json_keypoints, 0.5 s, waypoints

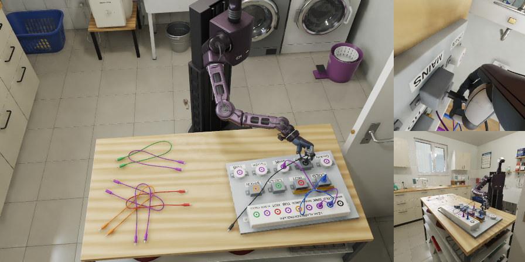R 713 -209 69, 70 -60 -39, 64 77 -1, 1, tips 14 29 90, 16 47 92, 5 38 53, -9 36 47, -18 35 43. Base. Camera 1034 -1129 1427, -46 40 -79, 68 73 -3
{"arm": {"points": [629.2, -137.4, 116.0, 706.8, -216.7, 69.3, 720.1, -200.9, 69.1], "thumb": [14.4, 29.2, 90.0], "index": [15.6, 47.3, 91.6], "middle": [5.4, 37.6, 52.5], "ring": [-8.5, 36.2, 46.8], "little": [-18.1, 34.8, 42.8]}, "base": [0.0, 0.0, 0.000]}

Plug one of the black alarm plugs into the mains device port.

{"arm": {"points": [630.3, -138.9, 116.2, 705.8, -220.5, 69.3, 722.5, -200.6, 68.9], "thumb": [14.9, 24.6, 90.1], "index": [15.9, 51.8, 92.0], "middle": [5.4, 37.2, 52.9], "ring": [-9.0, 35.7, 47.2], "little": [-17.4, 34.0, 43.4]}}
